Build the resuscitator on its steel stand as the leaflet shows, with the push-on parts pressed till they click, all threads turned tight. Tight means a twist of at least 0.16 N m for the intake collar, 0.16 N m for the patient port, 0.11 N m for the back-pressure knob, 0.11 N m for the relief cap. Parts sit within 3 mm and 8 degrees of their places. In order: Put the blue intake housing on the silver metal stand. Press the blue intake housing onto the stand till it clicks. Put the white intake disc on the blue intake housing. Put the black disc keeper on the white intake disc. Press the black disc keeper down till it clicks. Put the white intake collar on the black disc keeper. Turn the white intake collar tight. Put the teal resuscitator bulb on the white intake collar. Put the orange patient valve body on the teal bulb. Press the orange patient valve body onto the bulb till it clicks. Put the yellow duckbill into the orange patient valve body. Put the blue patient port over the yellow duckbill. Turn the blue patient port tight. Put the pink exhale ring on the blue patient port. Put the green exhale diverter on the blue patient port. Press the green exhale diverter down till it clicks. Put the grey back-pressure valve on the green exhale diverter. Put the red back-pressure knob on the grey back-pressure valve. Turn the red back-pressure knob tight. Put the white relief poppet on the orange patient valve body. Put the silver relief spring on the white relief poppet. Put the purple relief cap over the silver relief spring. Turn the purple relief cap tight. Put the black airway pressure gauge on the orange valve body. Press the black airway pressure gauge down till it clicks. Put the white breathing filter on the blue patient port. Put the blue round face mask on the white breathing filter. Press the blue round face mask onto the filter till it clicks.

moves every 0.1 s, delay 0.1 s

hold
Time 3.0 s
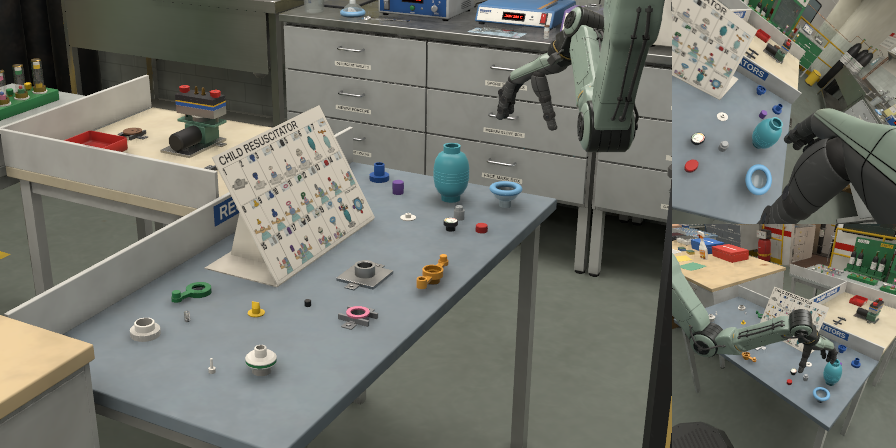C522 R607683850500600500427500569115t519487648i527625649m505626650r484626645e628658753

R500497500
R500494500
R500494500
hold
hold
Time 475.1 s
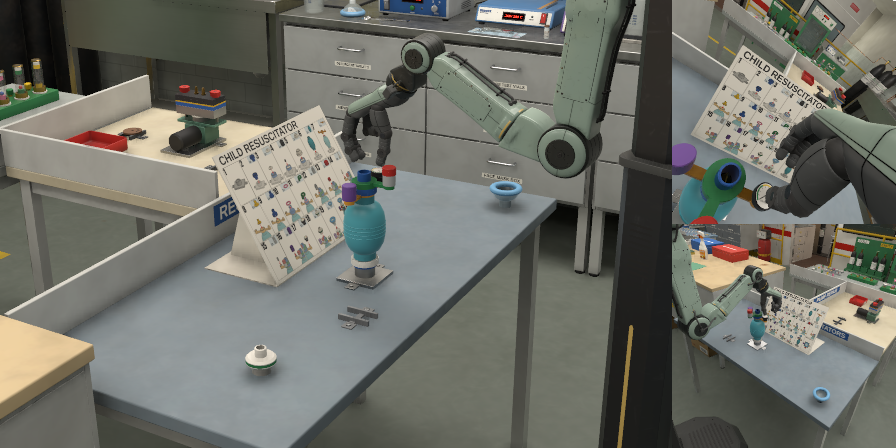C522 R513682786500600500422500563040t520526649i530585650m508585650r487548580e605660728

R497482495t500508498i500498500m500496499r500500498
R492480483t500501500m500499500r500500501
R486482470t500504499m500498499r500500499
R481490461500499500500t500497501m500501501r500500501
R479500456
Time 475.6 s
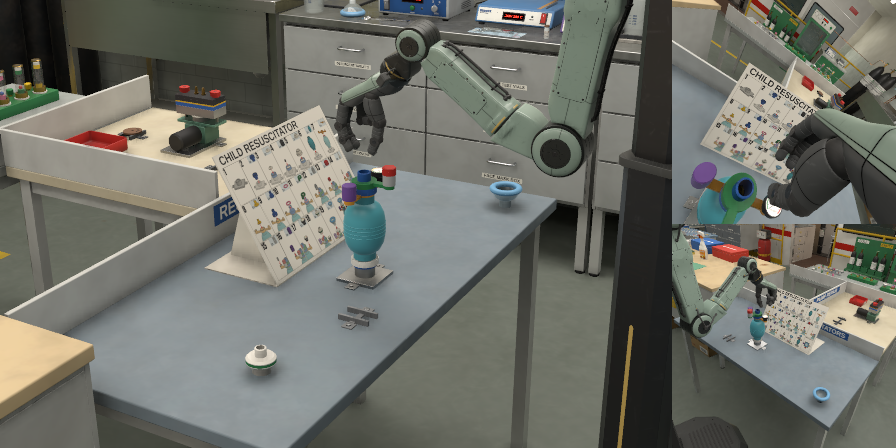C522 R508673776500600500422500563032t520531648i530583650m508582649r487548579e602659729

R480508454
R480511455
R480514456499499500500
R480515456
R480516456
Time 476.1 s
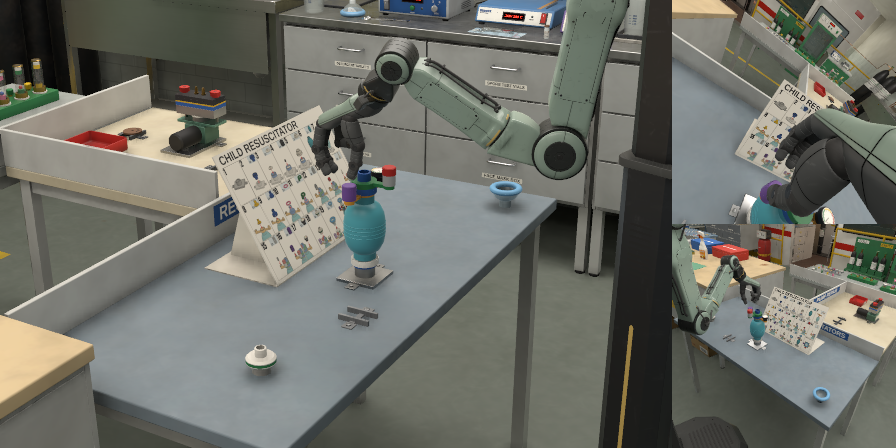C522 R497678751501600500422500562035t520529649i530583650m508583650r487548580e600659726

R479517456500499501500
R480518456
R481518457499499500500
R481519458
R480520458499499501500
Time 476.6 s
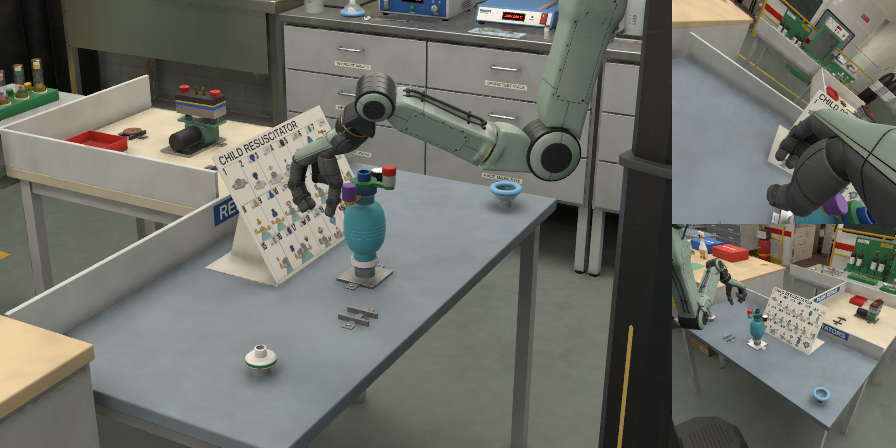C522 R486688727500600501421500561035t520529649i530583650m508583650r487548580e594658722

R480520458
R481520458499499500500
R481521458499498500500
R481521458
R481522458
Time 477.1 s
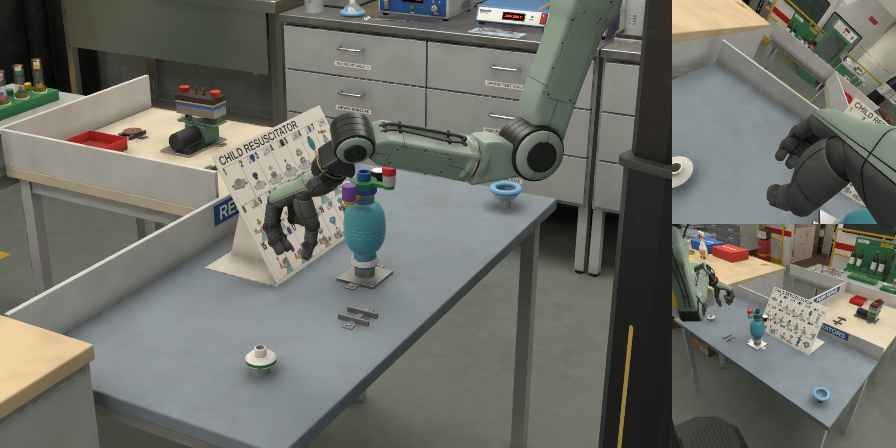C522 R475699704501600500420500560035t520529649i530583650m508583650r487548580e584655715

R481523459
R482523459500499501500
R482523461
R484523464
R486522470
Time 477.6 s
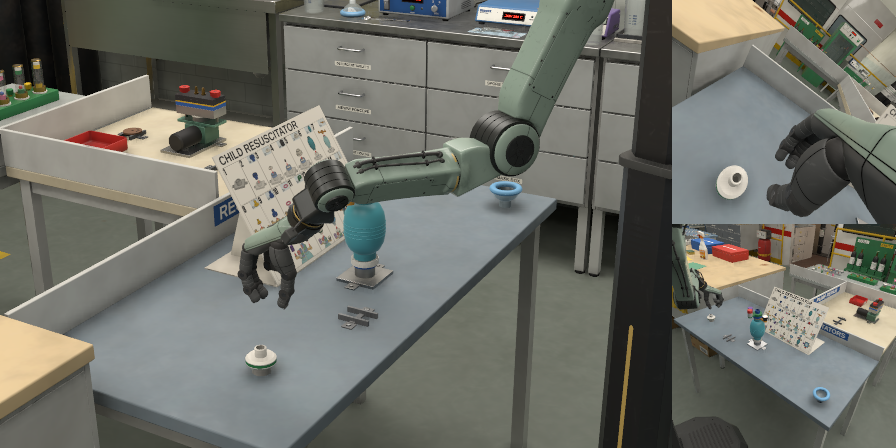C522 R464712681500600501419500559035t520529649i530583650m508583650r487548580e570649704

R490520480
R495517489
R498510497
R499503500
hold
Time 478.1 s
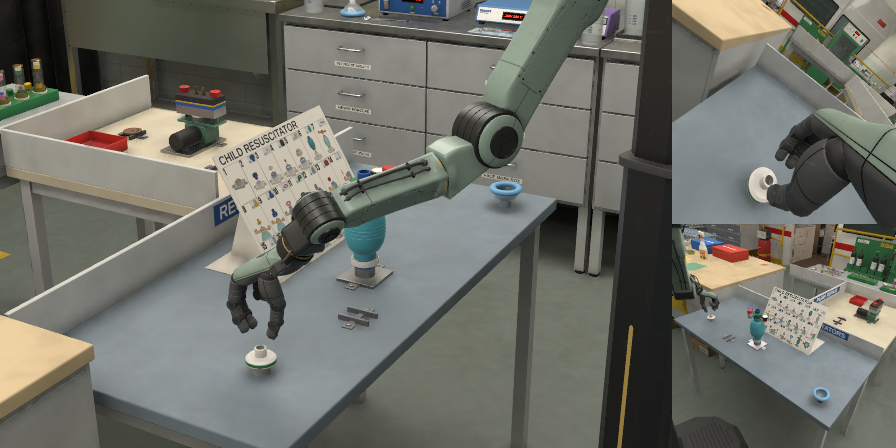C522 R461721673500600501419500559035t520529649i530583650m508583650r487548580e562642697

hold
R501507500
R501513500
R500515500
R499514500
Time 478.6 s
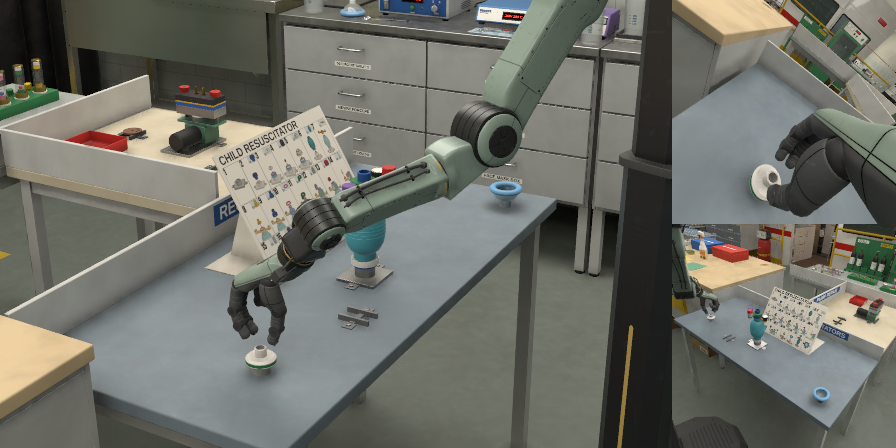C522 R461725673500600500419500559035t520529649i530583650m508583650r487548580e561642697

R500512501
R500510501
R500508500
R500505500
hold
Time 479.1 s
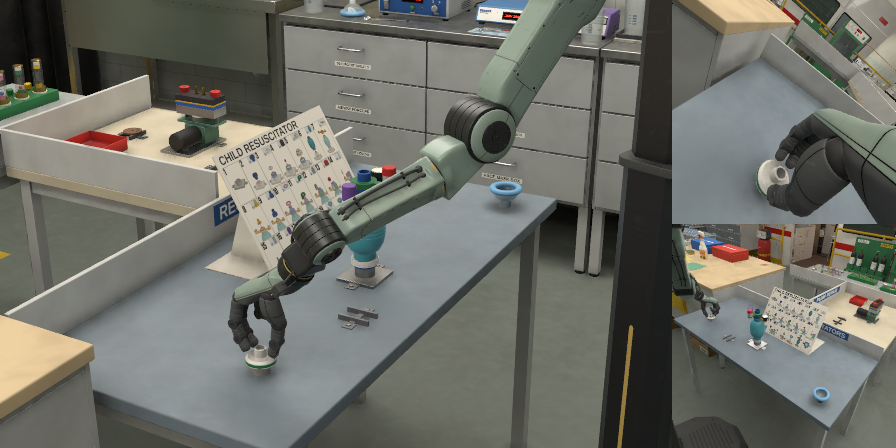C522 R461731673500600500419500559035t520529649i530583650m508583650r487548580e558639695

R500500500
Rt500502500m500497500
Rt500505500i500496501m500494500
Rt500505500i500496500
Rt500505500i500496500m500494499
Rt500504500i500494500m500494500
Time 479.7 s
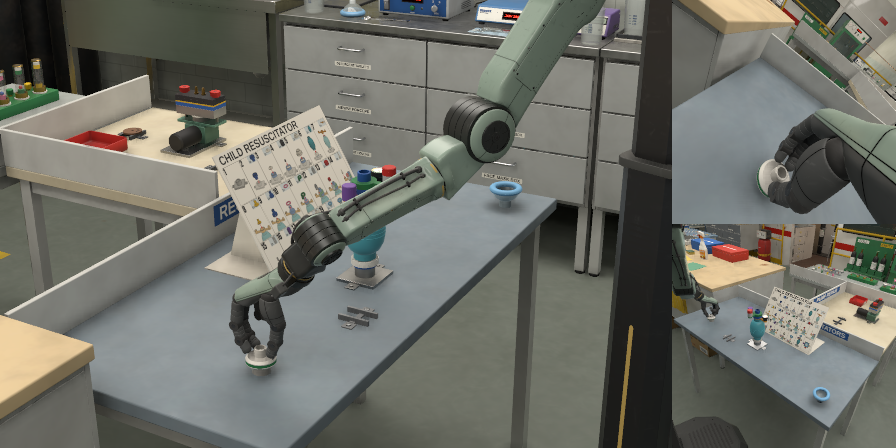C522 R461731673500600500419500559026t520533649i530580650m508578650r487548580e558639695

Rt500504500m500494500
Rt500504500i500495500m500495500
Rt500504500i500494500m500494500
Rt499500500i500494500m500499500
Ri500494500
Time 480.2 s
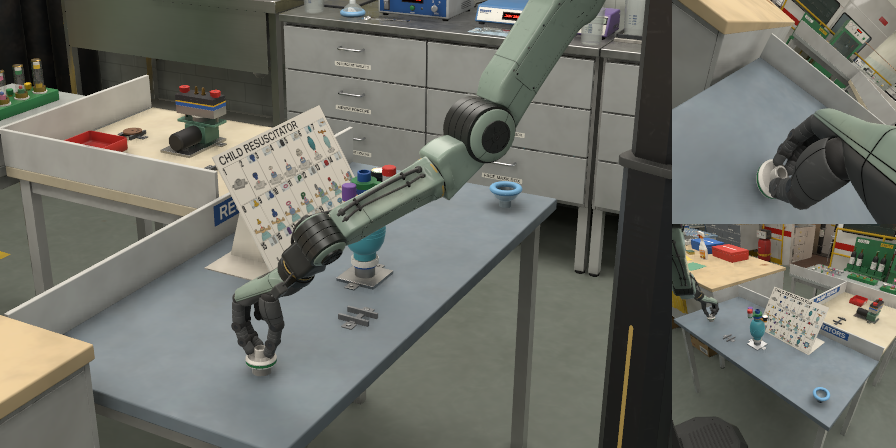C522 R461731673500600500419500559015t520537649i531572650m508571651r487548580e558639695

Rt500504499i500498499m500497498
Rt501511497i500498498m500494497r500500498
Rt502513497i499498499m500494498r500500496
Rt501513497i499496499m500494498
Rt501512497i499495499r500500496
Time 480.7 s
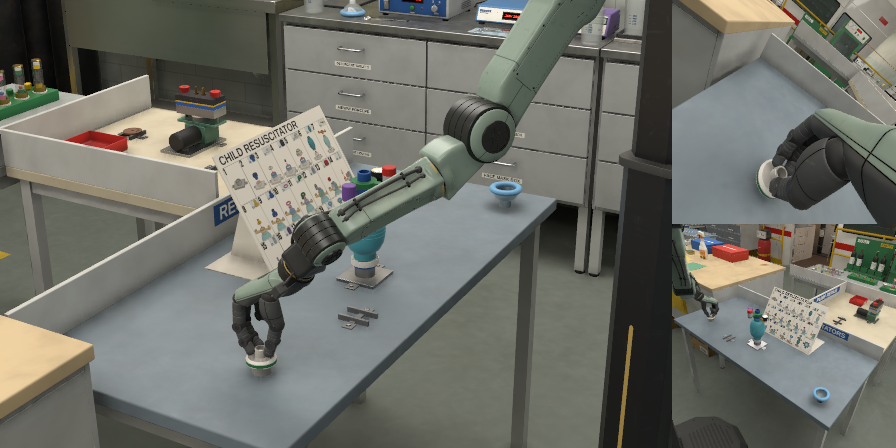C522 R461731673500600500419500559013t520539649i531571650m508570650r487548576e558639695

Ri499494498m500493497r500500497
Rr500500497
R500499500r500501497
R501492501
R502483504r500501497
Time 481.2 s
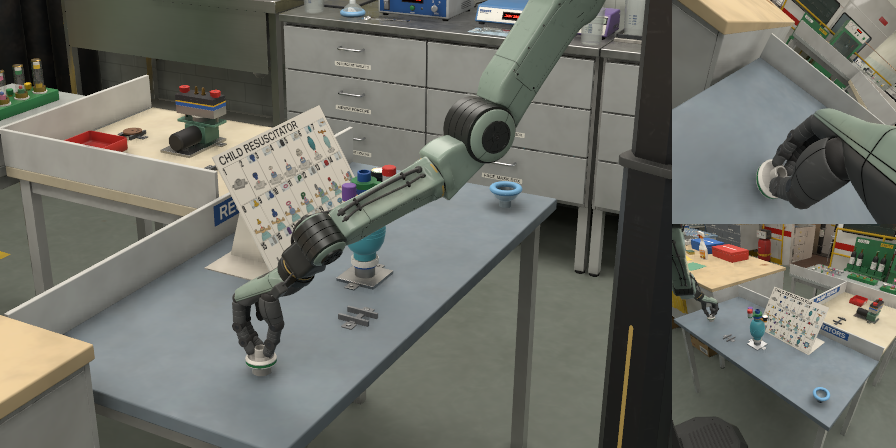C522 R461730673500600500419500559012t520539649i531571650m508570650r487549572e558639695

R505478510
R509477517i499494498r500501497
R512476523t501514496i499493498m499492497
R514475526t501515495r500501498
R515473529t501516495i498492497m499491496r499502499
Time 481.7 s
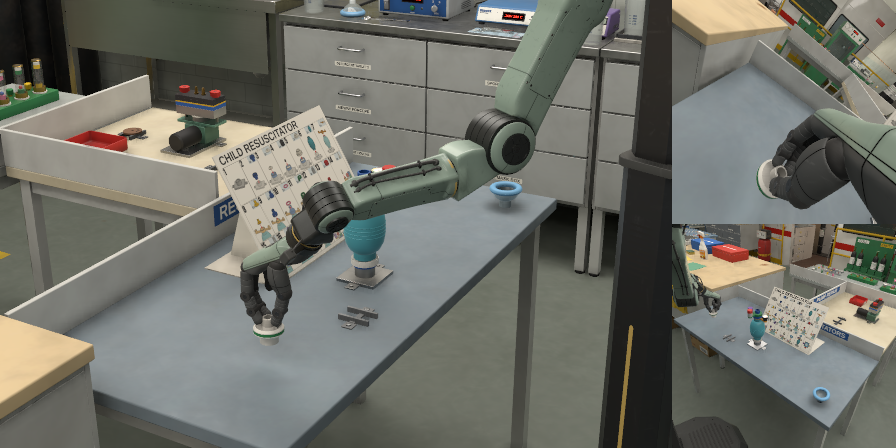C522 R465718681499600500419499559012t520539649i531571650m508570650r487550568e568647702

R516471532
R517469535
R518469537
R519469538500500499500
R519469537
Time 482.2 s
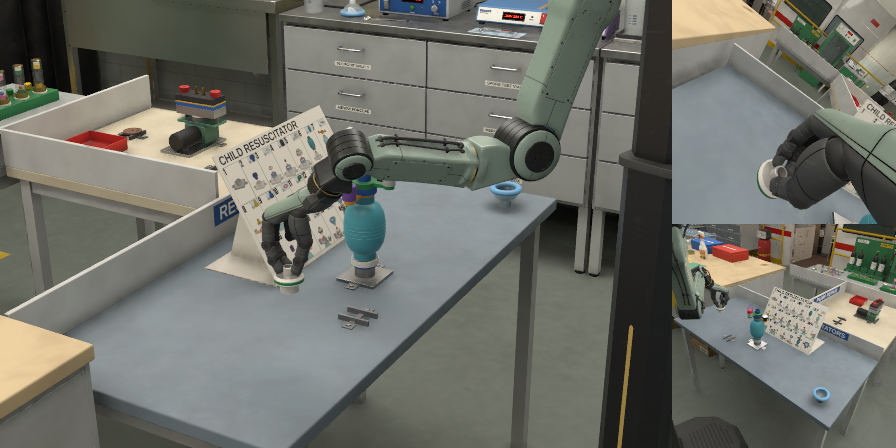C522 R474701700499600500419500559012t520539649i531571650m507570650r486552567e582654713

R519469537
R519470538
R519471539
R519471539
R520472539
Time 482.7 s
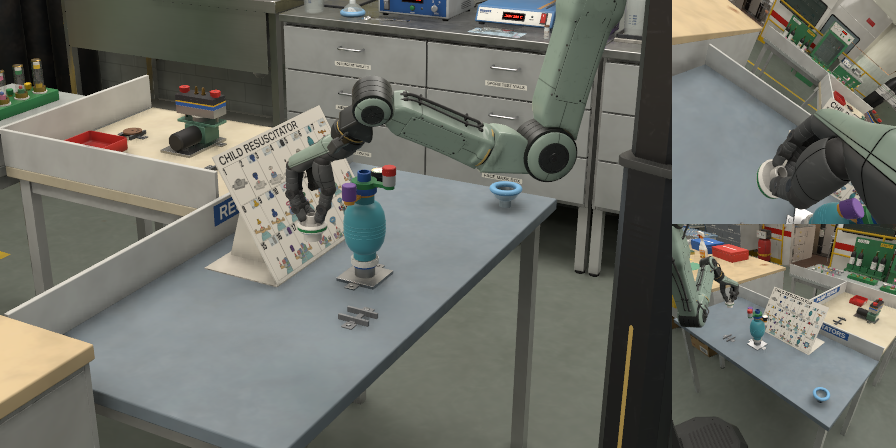C522 R485684721499600499419500559012t520539649i531571650m507570650r486552567e591658720

R519472539
R520473539
R520473540
R520475541
R520477542
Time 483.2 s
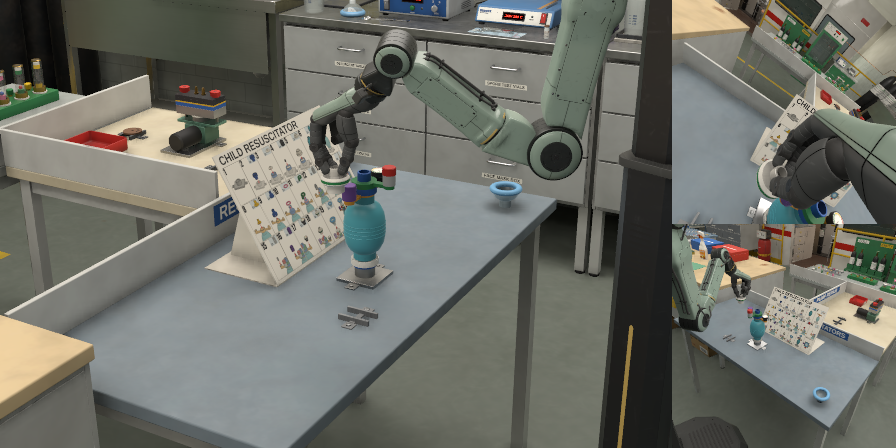C522 R498668745500600499419500559012t520539649i531571650m507570650r486552567e596659725

R521480542
R522485542
R521493541
R516507532
R510519520
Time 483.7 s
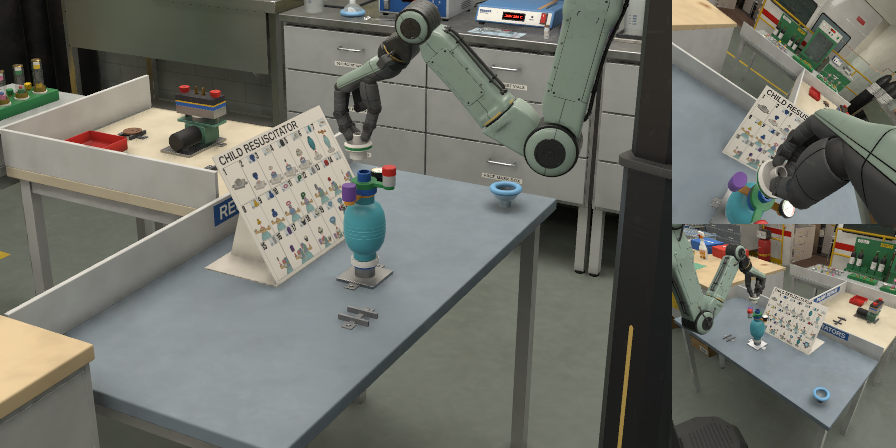C522 R508662765500600499419500559012t520539649i531571650m507570650r486552567e597659729

R504522509
R501518502
R500510499t501513496i499493497m500493497
Rt500511497i499494498m500494498
hold
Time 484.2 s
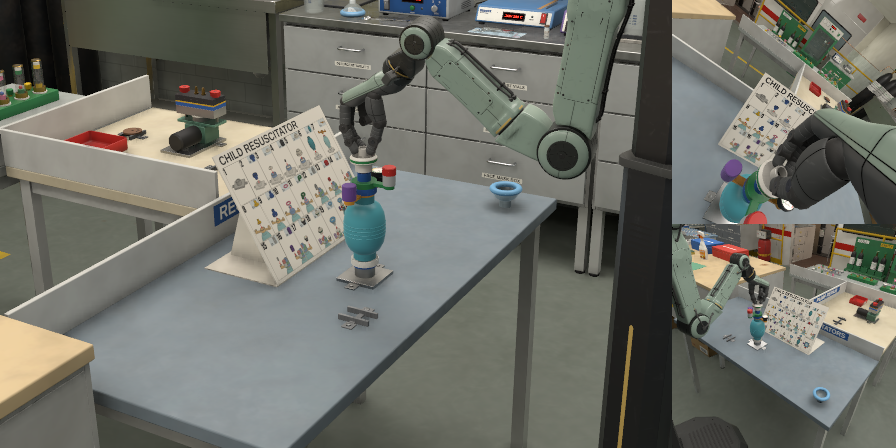C522 R510670768500600500419500559012t520539649i531571650m508570650r486552567e604659727

hold
R500500501
R500501501
R500502501
R500503501
R500504500
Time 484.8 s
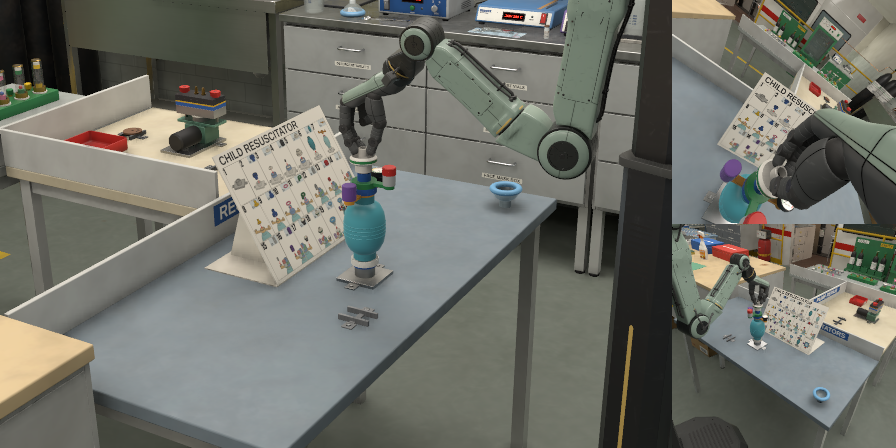C522 R510671769500600500419500559012t520539649i531571650m508570650r486552567e604659727

R501504500
hold
R500501500
hold
hold
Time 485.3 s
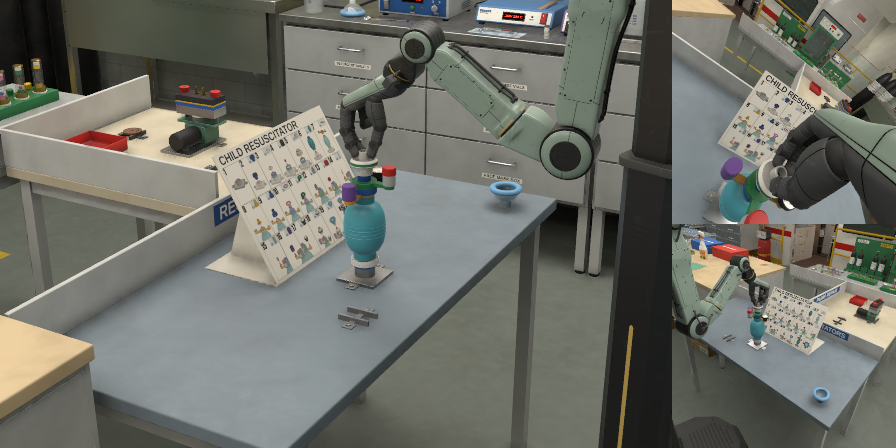C522 R510672769500600500419500559012t520539649i531571650m508570650r486552567e605660727

R500502500t501513496i499493498m500492496
R500504499t502519494i498490497m500490495
R500505499t502520494m500489495
R500505500
R500504500
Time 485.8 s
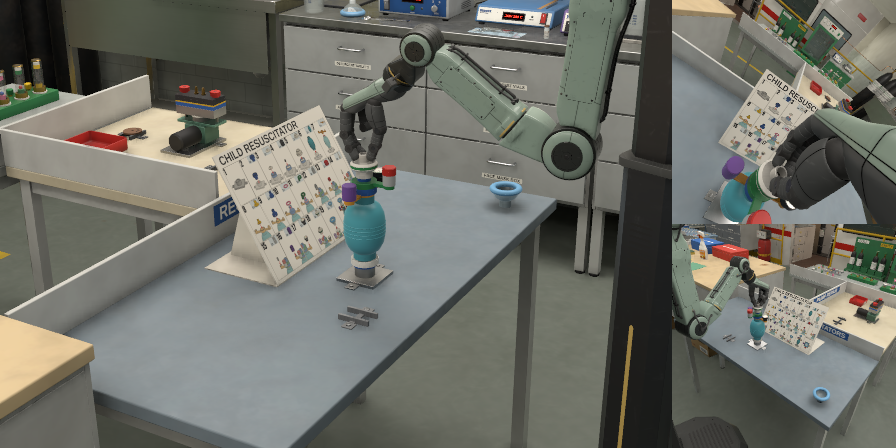C522 R510674769500600500419500559011t520539649i531570650m508569650r486552567e606660726

R500503500
R500504500
R501507500t502521493i498489496
R501510500t502524492i498488496m499488495
R500513500t503527490i498487495m499487494
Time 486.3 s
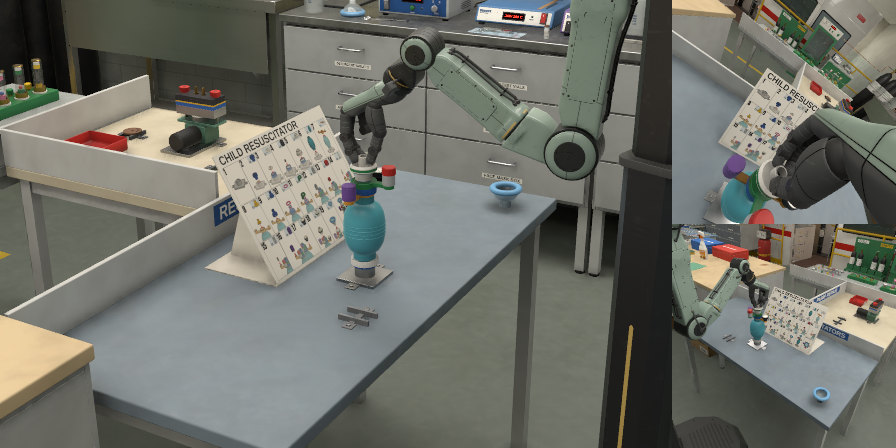C522 R510675769499600500419499559011t520539649i531570650m508569650r486552567e607660726

R500516500t502528490
R500518500t502528489m499487494
R500521500
R500524500
hold
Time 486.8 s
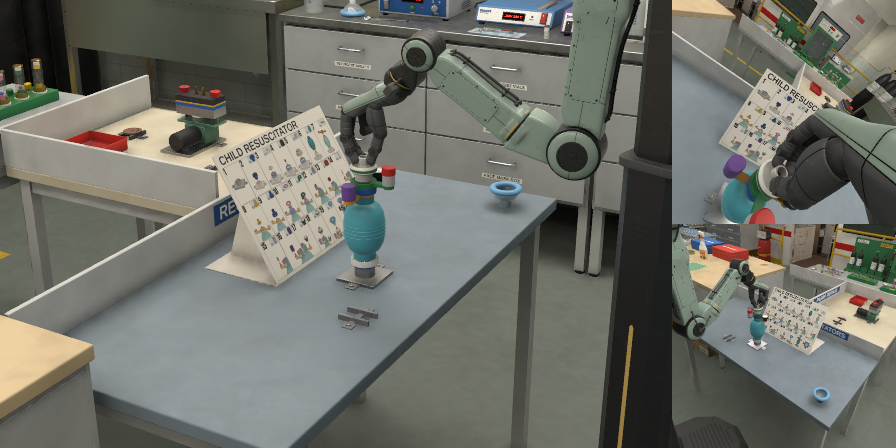C522 R510676769499600500419499559011t520539648i531569650m508569649r486552567e607660726

hold
R500524500
hold
R501523500
R501518500
R500512500
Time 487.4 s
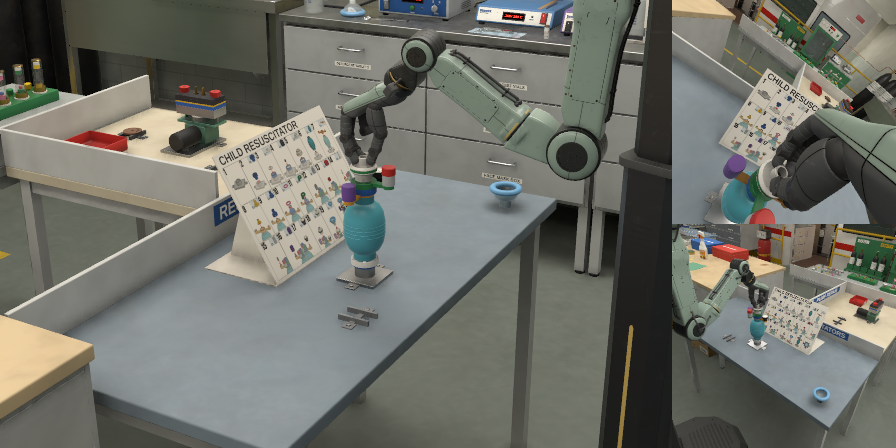C522 R510676769498600500419499559011t520539648i531569649m508569649r486552567e607660726

R500505500
R501500500t502521494i498491497m499490496
R501499500t500507498i499497499m500497498
Rt500499500i500500499m500500499
Ri500501500m500501500
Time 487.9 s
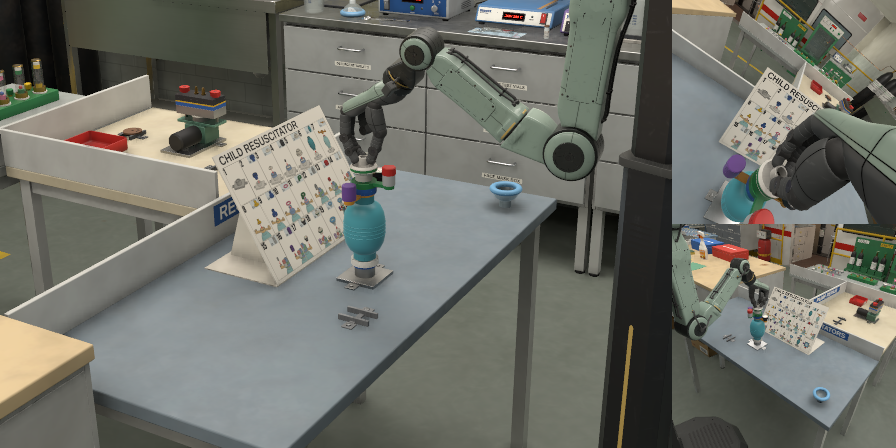C522 R510675769500600500419500559011t520539648i531570650m508569650r486552567e607660726

Rt500499500m500501500
Ri500501500m500501500
Rt500498500i500502500m500503500
Rt500494500i500508500m500509500r500498503
Ri499508500m500510500r501497507
Rt499497500i499505500m500506500r501497508
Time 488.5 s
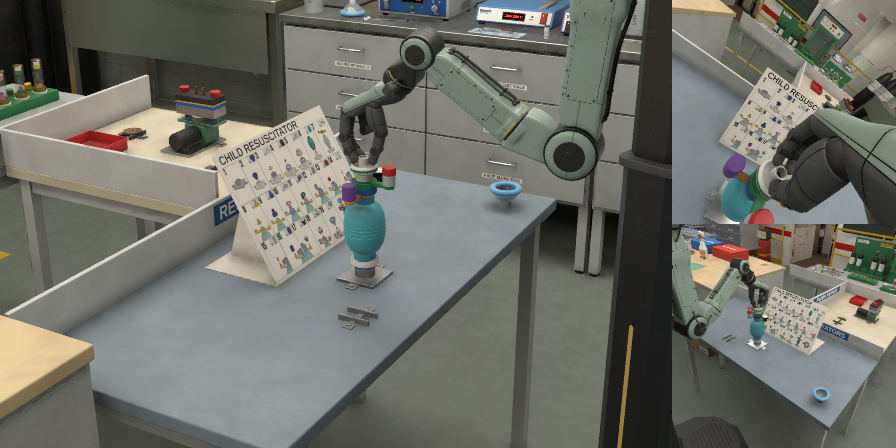C522 R510675769500600500419500559020t520535648i532574650m508574650r486552568e607660726

Rt499501500r501498508
Rm500499500r500499505
Rr500500504
Rt500501500
hold
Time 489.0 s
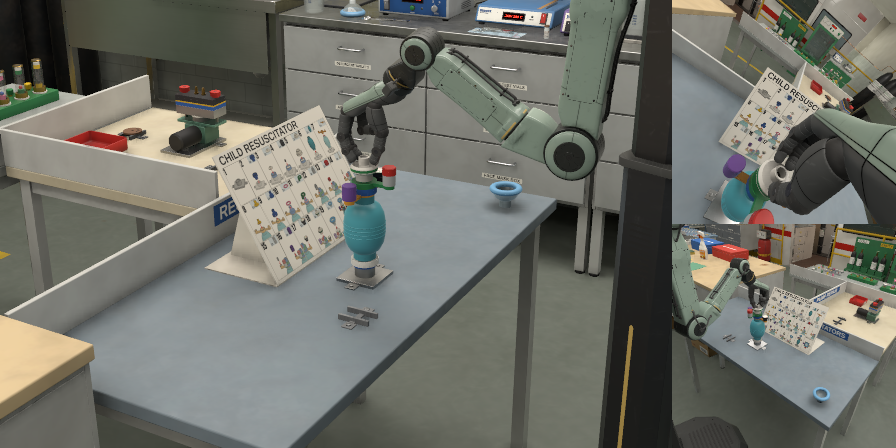C522 R510675769500600500419500559027t519533649i531579650m508579649r487548579e607660726

R500498500t500498500i500503500m500502500
R500490500t500494500i500506500m500506500
R503483503t500491500i500509500m500509500
R514490516t500489500i500511500m500511500
R526502529t500488500i500511500m500511500
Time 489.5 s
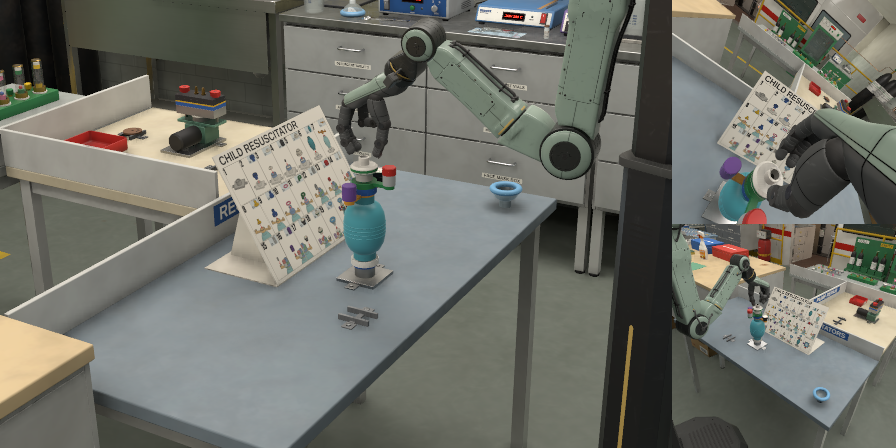C522 R511671770500600500419500559040t519527649i531586650m508586650r487549580e605660727

R533510536t500488500i500511500m500511500
R534514538t500488500i500511500m500511500
R534516537t500488500i500511500m500511500
R534517537t500489500i500511500m500512500
R533517537t500491500i500509500m500509500
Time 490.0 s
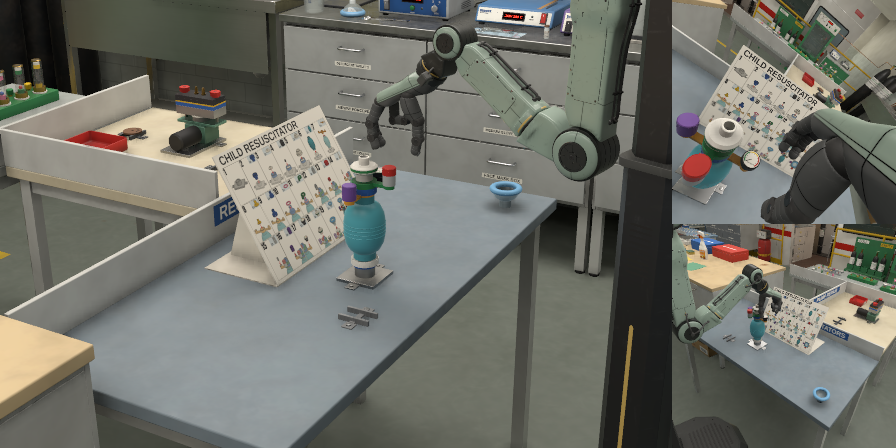C522 R529677790500600499419500559076t519509649i531604650m508603650r487549580e612660725

R533518537
R534518537
R534518537
R533518537
R533518537
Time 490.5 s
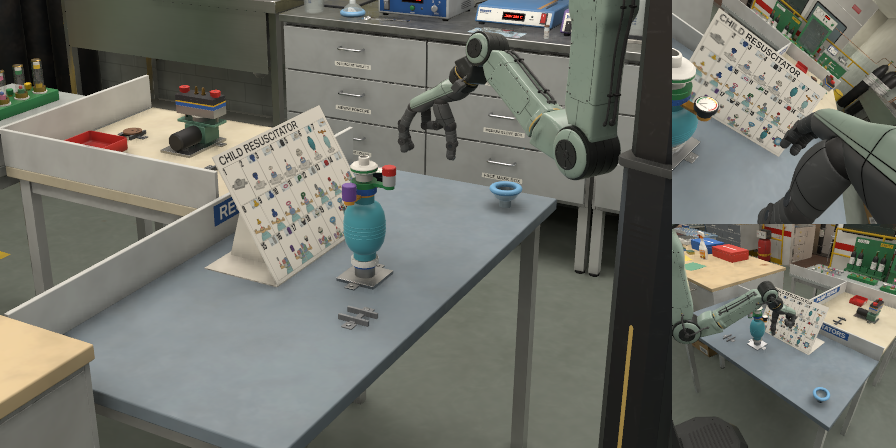C522 R550688812499600499419500559090t519501649i531611650m508610650r487549580e612660726

R533518537
R533518536
R533518537
R533518537
R533519536
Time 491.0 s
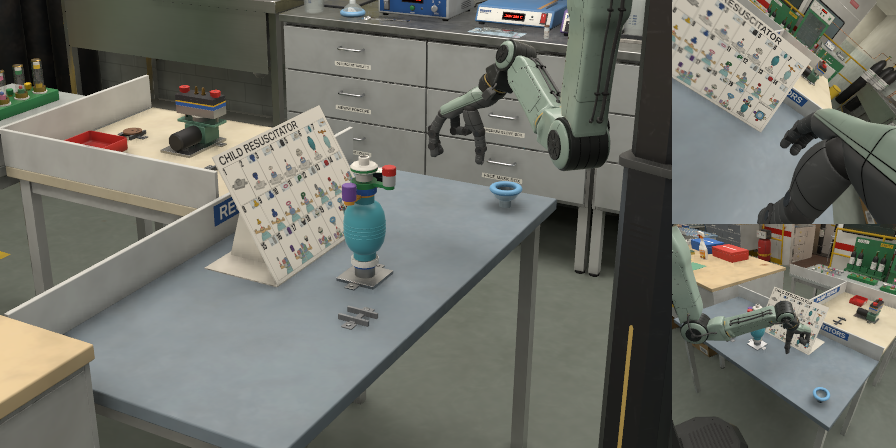C522 R567697831499600499419500559090t519501649i531611650m508610650r487549580e610659734

R533519536
R533519536
R533519536
R532520536
R532520536
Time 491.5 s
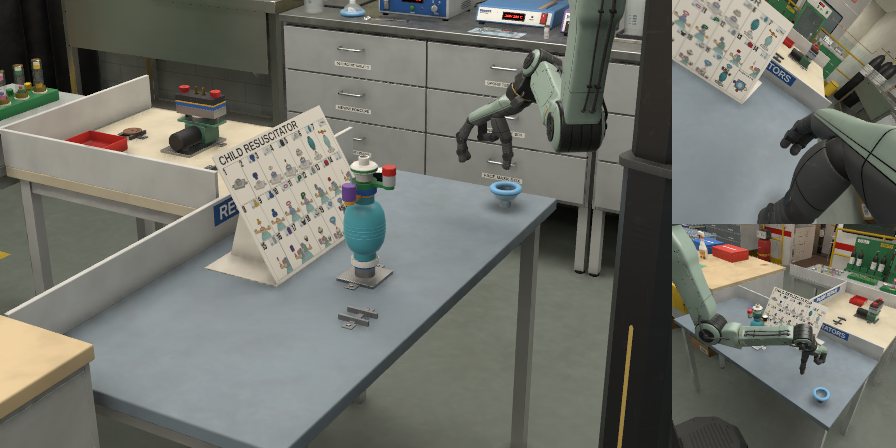C522 R585708851499600499419500559090t519501649i531611650m508610650r487549580e612656750

R529520532
R525519527
R517519519
R510517511
R504511504
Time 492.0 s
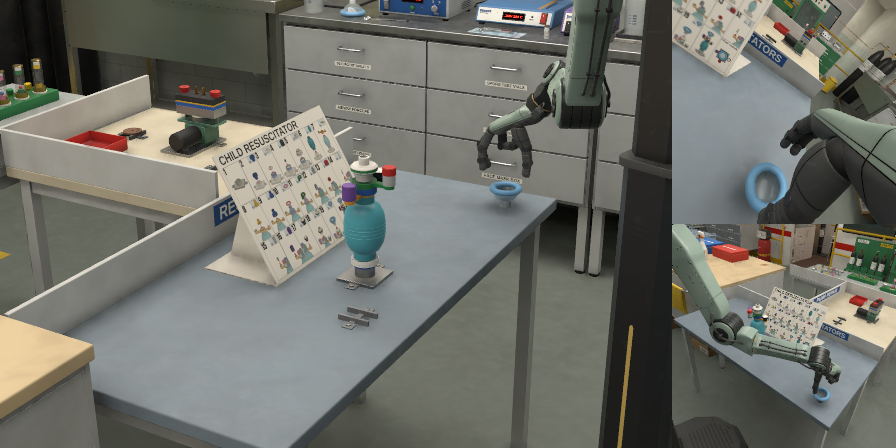C522 R598719866500600499419500559090t519501649i531611650m508610650r487549580e617650767

hold
hold
hold
hold
R499506501
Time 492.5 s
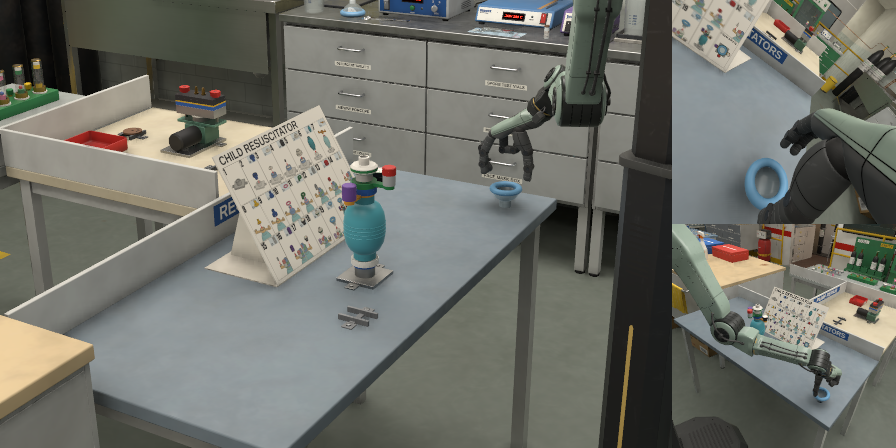C522 R599721866500600500419500559090t519501649i531611650m508610650r487549580e617649768

R499513501
R500515500
R500515500
R500513499
R500510499
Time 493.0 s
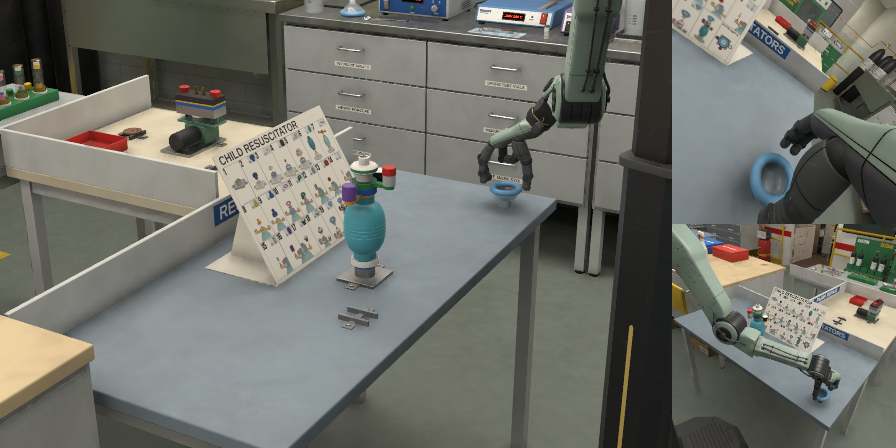C522 R599728866500600499419500559090t519501649i531611650m508610650r487549580e618648770

R500507500
R500505500
hold
hold
Rt500502500i500498500m500498500
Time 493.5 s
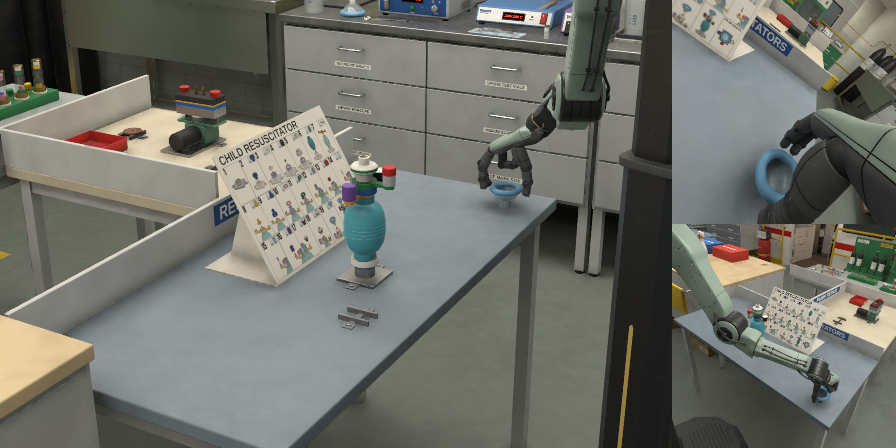C522 R599731866500600500419500559090t519501649i531611650m508610650r487549580e618648771

R500500500t500505500i500494500m500495500
hold
Rt500505500i500494500m500495500
Rt500505500i500494500m500495500
Rt500505500i500494500m500495500
Rt500505500i500495500m500495500
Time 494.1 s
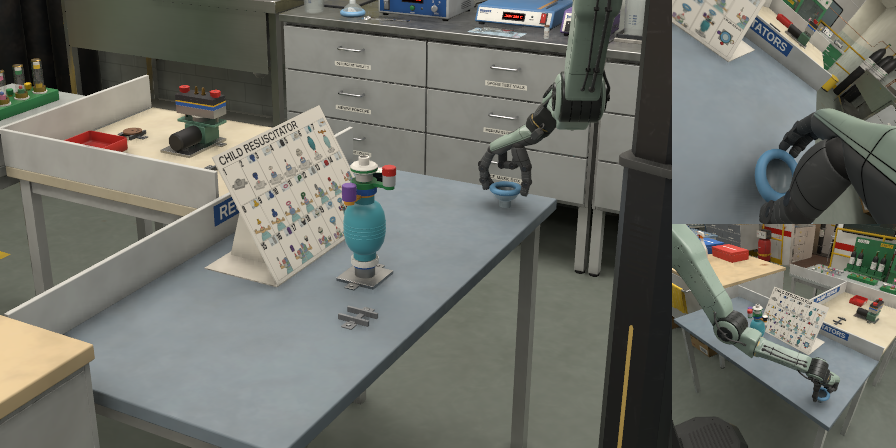C522 R599731866500600500419500559077t519507649i531603650m508604650r487549580e618648771

Rt500499500i499500500m500495500
Rt500503500i500498500m500499500
Rt501510500i500496500m500497500r500500498
Rt501517500i500493500m500496500r500500496
Rt501517499i499492500m500494499
Rt501517499i499490500m500492499r500500496
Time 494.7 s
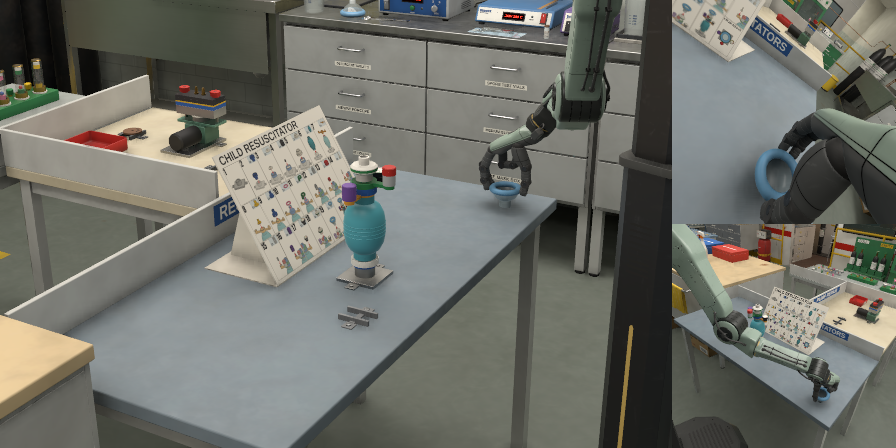C522 R599731866500600500419500559072t519510649i531601650m508601650r487549578e618648771

Rt501516499r500500497
Rr500500497
Rr500500497
hold
R499498500r500501497
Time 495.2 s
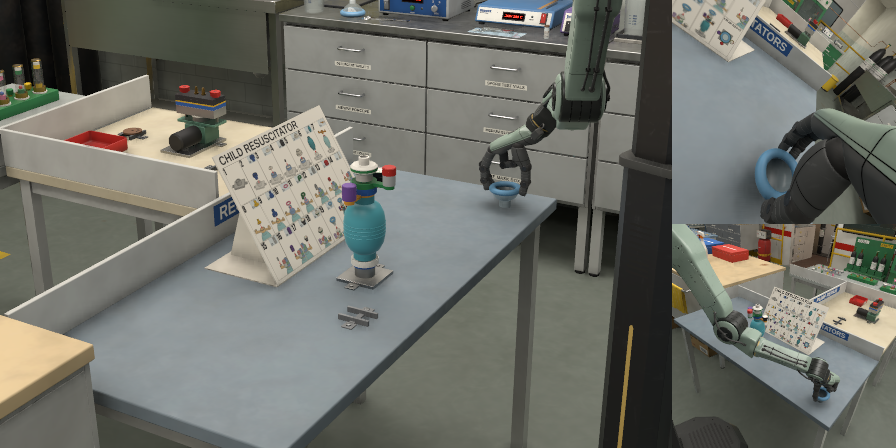C522 R599731866500600500419500559071t519510649i531601650m508601650r487549573e618648771

R498490498
R495481494
R487476485r500501498
R479474477
R474473472
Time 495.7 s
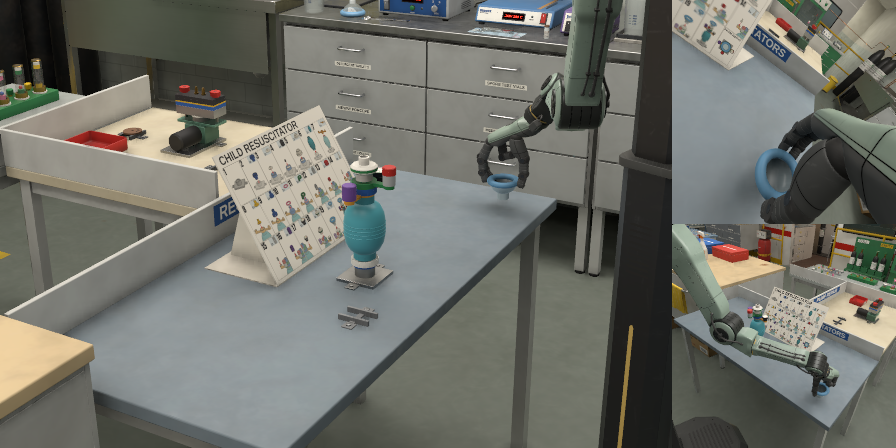C522 R596724863500600500419500559071t519510649i531601650m508601650r487550569e616651765

R471471468r499502499
R470471466
R470472466
R469473466
R469473466
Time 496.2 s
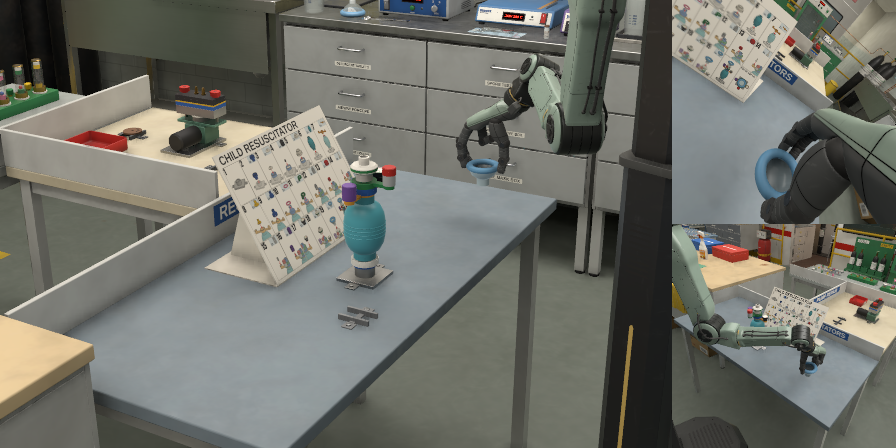C522 R581708846501600501419500559071t519510649i531601650m508601650r486552568e612657747

R469473466
R469473466
R468473466
R469474466
R469474466
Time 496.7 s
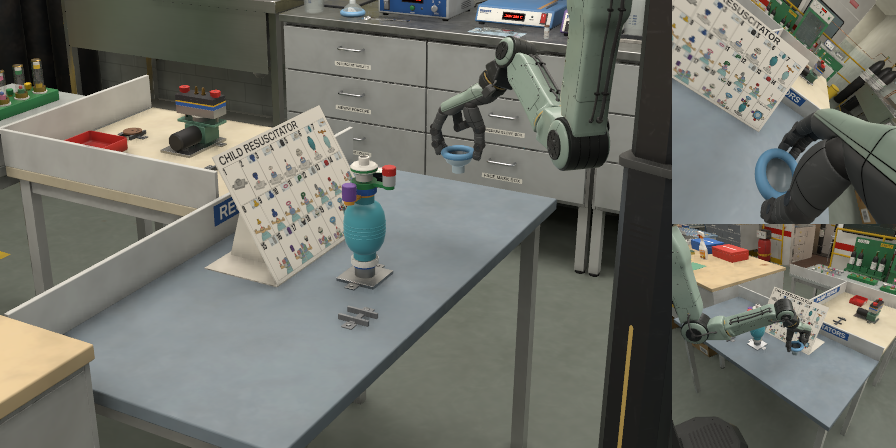C522 R563693827501600500419500559071t519510649i531601650m508601650r486552568e610659733

R468474465
R468474465
R468474465
R468475466
R468476466
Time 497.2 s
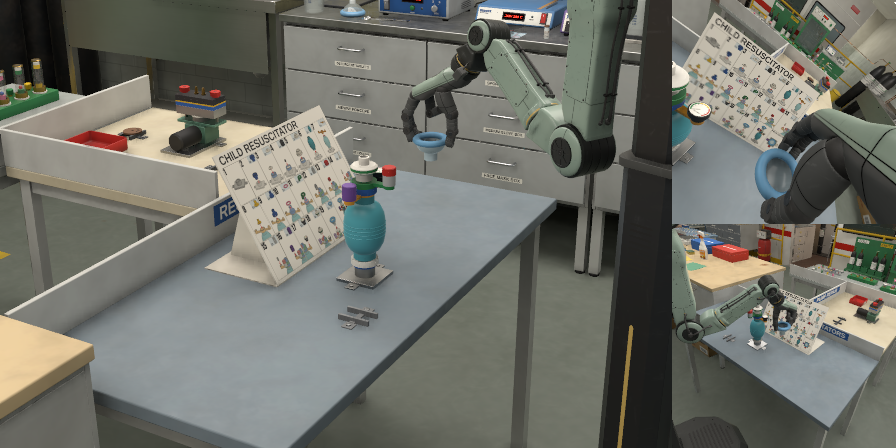C522 R546678808501600500419500559071t519510649i531601650m508601650r486552568e611660727

R468476465
R468476465
R468476465
R467477464
R467480464
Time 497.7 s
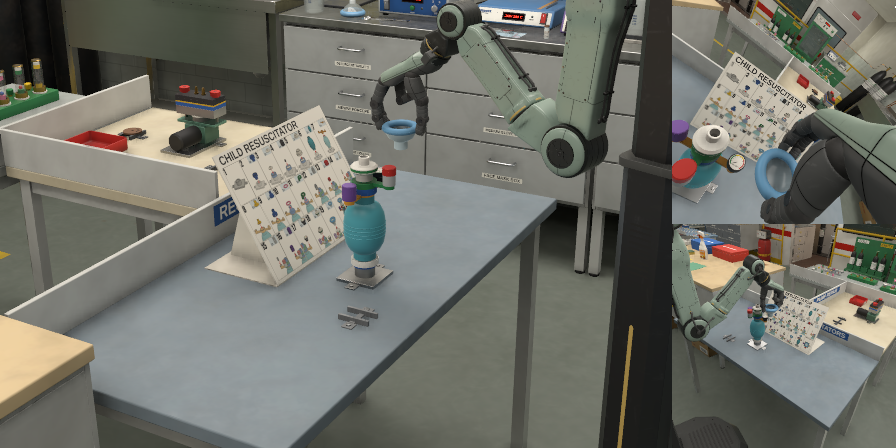C522 R528665789500600501419500559071t519510649i531601650m508601650r486552568e606660729

R467483464
R470490467
R475498472
R485507483
R494514494
